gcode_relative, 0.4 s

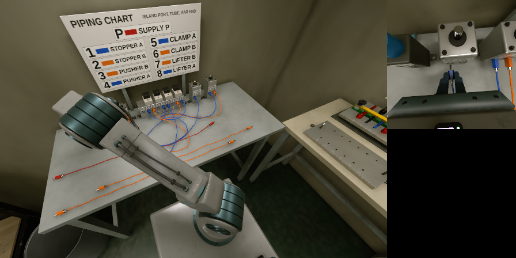R 654 355 59, 41 0 -91, 1 -100 1, 13. Base. Head -24 49. Camera -5 119 638, 60 -27 -76, -41 -91 0

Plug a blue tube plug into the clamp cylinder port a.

G91 G1 X9.2 Y0.2 Z-1.3 A0.0 B0.0 C0.0 S0.3
